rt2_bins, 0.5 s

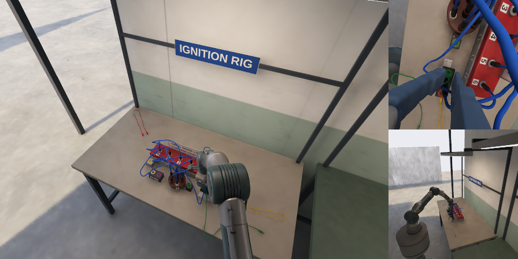R 682 137 152, 12 0 -99, 93 -35 11, 17. Base. Camera 70 152 1179, 70 5 -71, 8 -100 2

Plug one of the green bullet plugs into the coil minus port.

0 113 134 210 128 129 128 206 128 128 128
